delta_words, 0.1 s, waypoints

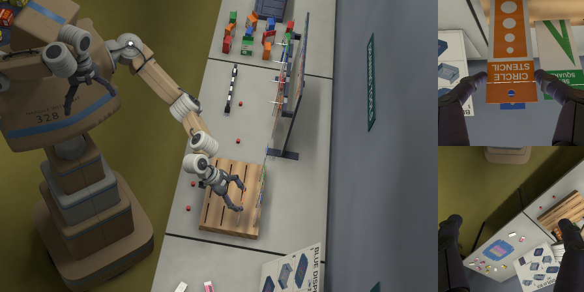R -304 1192 979, 5 100 -8, 84 0 55, 126, tips 0 -74 146, 0 74 147. L 186 1533 858, 70 71 -11, 16 0 99, 61, tips 0 39 146, 0 -39 147. Base. Camera 1729, 6 82 57, 100 -7 0

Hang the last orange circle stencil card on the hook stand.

R right 0 tipaway 1 L right 1 up 43 away 7 tipaway 0 close 14t500489498i500516497 B500500500
